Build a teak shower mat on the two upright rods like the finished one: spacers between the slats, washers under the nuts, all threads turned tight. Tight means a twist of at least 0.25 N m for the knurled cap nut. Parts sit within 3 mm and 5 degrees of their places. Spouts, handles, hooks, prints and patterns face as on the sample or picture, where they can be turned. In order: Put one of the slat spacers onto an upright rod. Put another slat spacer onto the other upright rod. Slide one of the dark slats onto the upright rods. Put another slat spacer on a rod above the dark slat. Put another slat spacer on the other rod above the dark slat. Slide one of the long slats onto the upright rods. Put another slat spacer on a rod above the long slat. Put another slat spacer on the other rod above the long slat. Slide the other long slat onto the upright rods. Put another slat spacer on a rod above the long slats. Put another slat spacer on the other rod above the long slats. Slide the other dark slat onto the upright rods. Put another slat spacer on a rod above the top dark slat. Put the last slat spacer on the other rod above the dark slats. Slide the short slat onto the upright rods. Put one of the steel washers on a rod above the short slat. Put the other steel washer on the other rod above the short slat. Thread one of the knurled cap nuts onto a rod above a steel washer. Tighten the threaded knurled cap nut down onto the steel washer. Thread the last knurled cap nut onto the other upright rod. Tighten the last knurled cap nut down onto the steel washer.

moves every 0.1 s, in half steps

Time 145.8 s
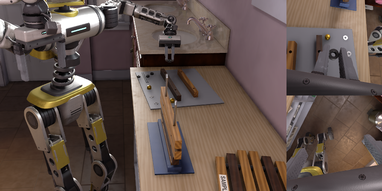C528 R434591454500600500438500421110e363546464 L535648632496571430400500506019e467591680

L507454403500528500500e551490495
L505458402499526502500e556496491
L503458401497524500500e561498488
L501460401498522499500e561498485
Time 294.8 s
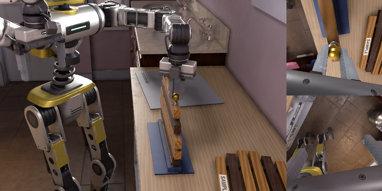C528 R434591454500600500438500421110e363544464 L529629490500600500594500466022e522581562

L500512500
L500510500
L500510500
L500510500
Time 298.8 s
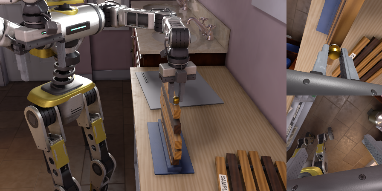C528 R434591454500600500438500421110e363544464 L529631490500600500597500524022e523582562

L501500498500500500512
hold
hold
hold
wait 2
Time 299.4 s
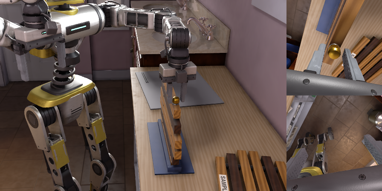C528 R434591454500600500438500421110e363544464 L529631490500600500597500524034e522582562

L500500500500454500500
L500500500500406500500
L500500500500390500500
L500500500500388500500
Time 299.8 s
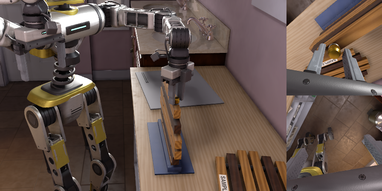C528 R434591454500600500438500421110e363544464 L529631490500600500563500578034e522582562

L500500500500388500500
L500500500500388500500
L500500500500388500500
L500500500500388500500
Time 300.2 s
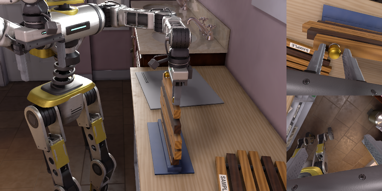C528 R434591454500600500438500421110e363544464 L529631490500600500484500599034e522582562

L500500500500388500500
L500500500500388500500
L499500502500388500500
L499500502500388500500
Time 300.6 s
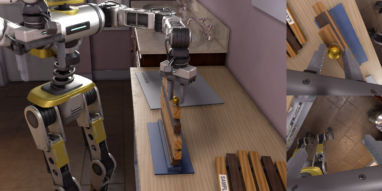C528 R434591454500600500438500421110e363544464 L529631490500600500416500555034e523582562

L500500500501388498500
L501500498501388498500
L500500500500390500500
L500500500500390500500
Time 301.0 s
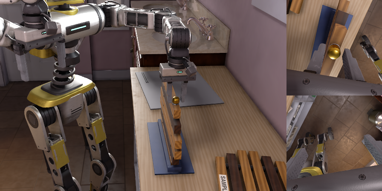C528 R434591454500600500438500421110e363544464 L529631490500600500403500475034e522582562

L500500500500388500500
L500500500501388498500
L500500500501388498500
L500500500500388500500
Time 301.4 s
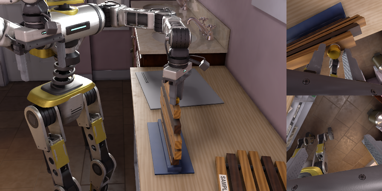C528 R434591454500600500438500421110e363544464 L529631490500600500454500411034e522582562

L500498500498388499500
L500498500500388500500
L500500500500388500500
L500500500500388500500
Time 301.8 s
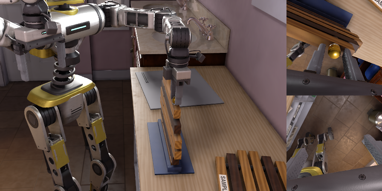C528 R434591454500600500438500421110e363544464 L529631490500600500535500406034e523582562

L500500500501388498500
L500500500500388500500
L500500500500388500500
L500500500500396500500
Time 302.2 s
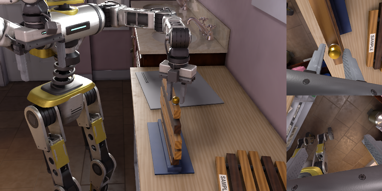C528 R434591454500600500438500421110e363544464 L529631490500600500593500463034e523582562

L500500500500434500500
hold
hold
hold
L500500500500500500466
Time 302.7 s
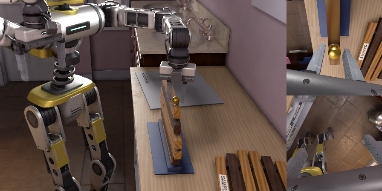C528 R434591454500600500438500421110e363544464 L529631490500600500598500481034e523582562

hold
hold
hold
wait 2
L500500500500524500500
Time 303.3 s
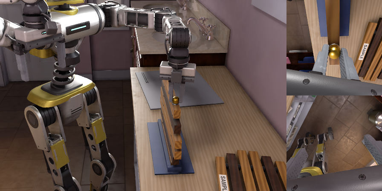C528 R434591454500600500438500421110e363544464 L529631490500600500598500481022e523582562

L500500500500550500500
L500500500500578500500
L500500500500600500500
L500500500500610500500
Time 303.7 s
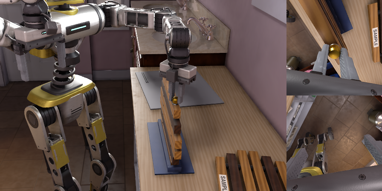C528 R434591454500600500438500421110e363544464 L529631490500600500574500433022e523582562

L500500500500612500500
L500500500500612500500
L500500500500612500500
L500500500500612500500
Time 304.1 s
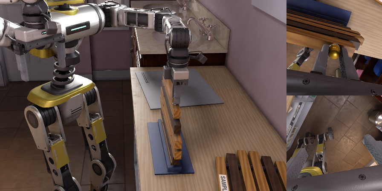C528 R434591454500600500438500421110e363544464 L529631490500600500500500400022e523582562

L500500500500612500500
L500500500500612500500
L500500500500612500500
L500500500500612500500
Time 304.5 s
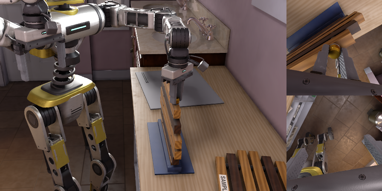C528 R434591454500600500438500421110e363544464 L529631490500600500426500433022e523582562

L500500500500612500500
L500500500502612501500
L500500500502612501500
L499500502500612500500
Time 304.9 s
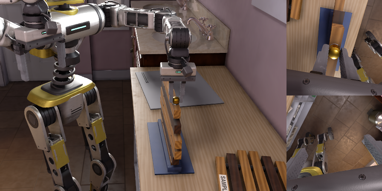C528 R434591454500600500438500421110e363544464 L529631490500600500401500510022e523582562

L499500502500612500500
L500500500502612501500
L500500500502612501500
L500500500500612500500
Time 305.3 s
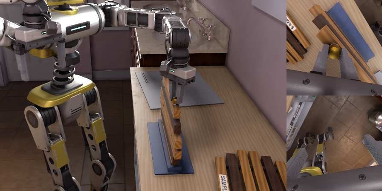C528 R434591454500600500438500421110e363544464 L529631490500600500441500581022e523582562

L499500502502612501500
L500500500502612501500
L500500500502612501500
L500500500502612501500
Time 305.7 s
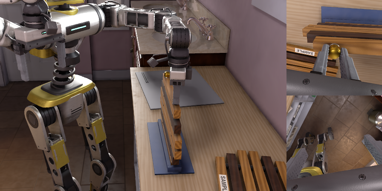C528 R434591454500600500438500421110e363544464 L529631490500600500520500598022e523582562

L499500502500612500500
L499500502500612500500
L500500500502608501500
L500500500502588501500
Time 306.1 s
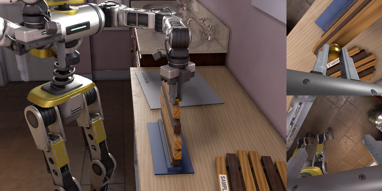C528 R434591454500600500438500421110e363544464 L529631490500600500586500552022e523582562

L500500500500564500500
L500500500500536500500
hold
hold
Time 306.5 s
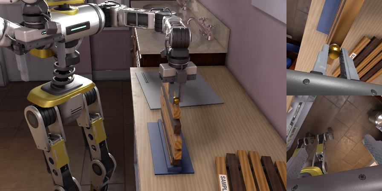C528 R434591454500600500438500421110e363544464 L529631490500600500597500523022e523582562

L500500500500500500512
hold
hold
hold
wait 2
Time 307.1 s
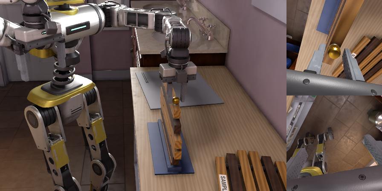C528 R434591454500600500438500421110e363544464 L529631490500600500597500523034e523582562

L500500500500476500500
L500500500500448500500
L500500500501422498500
L500500500501400498500
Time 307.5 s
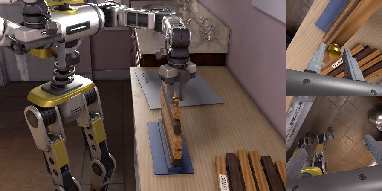C528 R434591454500600500438500421110e363544464 L529631490500600500583500555034e523582562

L500500500500390500500
L500500500500388500500
L500500500500388500500
L499500502500388500500
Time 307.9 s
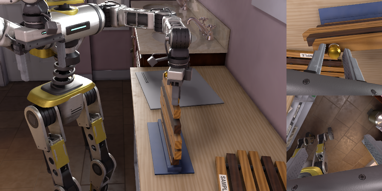C528 R434591454500600500438500421110e363544464 L529631490500600500516500599034e522582562

L500500500500388500500
L500500500500388500500
L498500499500388500500
L500500500500390500500
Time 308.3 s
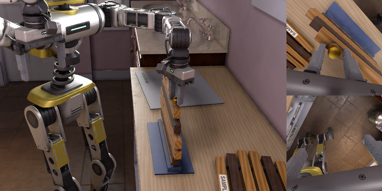C528 R434591454500600500438500421110e363544464 L529631490500600500437500578034e522582562

L500500500500390500500
L500500500501388498500
L500500500501388498500
L500500500500388497500
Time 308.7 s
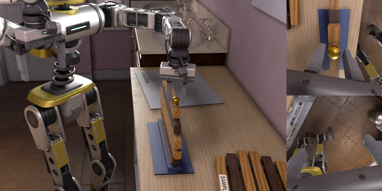C528 R434591454500600500438500421110e363544464 L529631490500600500400500506034e522582562

L500500500498388499500
L500500500500388500500
L500500500500388500500
L500500500500388500500
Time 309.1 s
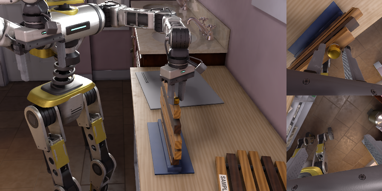C528 R434591454500600500438500421110e363544464 L529632490500600500429500430034e523582562

L500498500500388500500
L500498500500388500500
L500500500500388500500
L500500500500388500500
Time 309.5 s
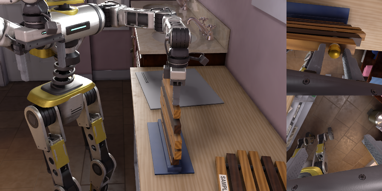C528 R434591454500600500438500421110e363544464 L529631490500600500504500400034e523582562

L500500500501388498500
L500500500501388498500
L500500500500388500500
L500500500500392500500
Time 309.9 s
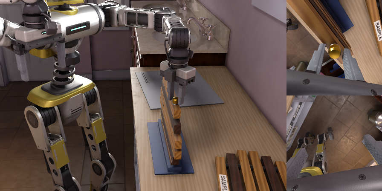C528 R434591454500600500438500421110e363544464 L529631490500600500577500436034e523582562

L500500500500412500500
L500500500500436500500
L500500500500466500500
L500500500500488500500
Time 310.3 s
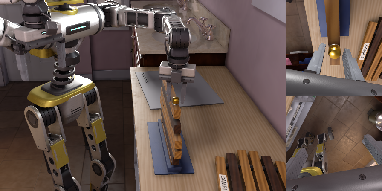C528 R434591454500600500438500421110e363544464 L529631490500600500598500480034e523582562

hold
L500500500
L500500500500502500466
hold
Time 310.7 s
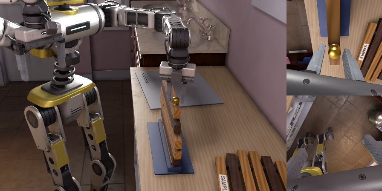C528 R434591454500600500438500421110e363544464 L529631490500600500598500481028e522582562

L500500500500500500500
hold
hold
hold
L500500500500524500500
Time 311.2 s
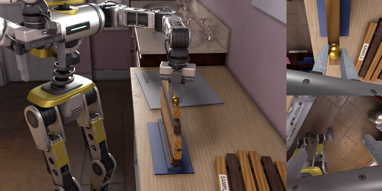C528 R434591454500600500438500421110e363544464 L529631490500600500598500479022e523582562

L500500500500550500500
L500500500500578500500
L500500500500600500500
L500500500500610500500
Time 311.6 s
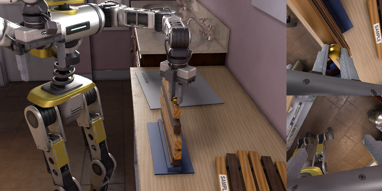C528 R434591454500600500438500421110e363544464 L529631490500600500567500426022e523582562

L500500500500610500500
L500500500500612500500
L500500500502612501500
L500500500502612501500
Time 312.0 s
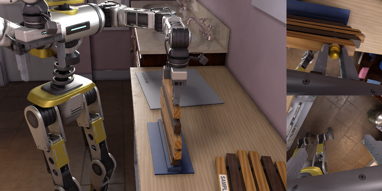C528 R434591454500600500438500421110e363544464 L529631490500600500490500401022e523582562

L499500502500612500500
L499500502502612501500
L500500500502612501500
L500500500502612501500
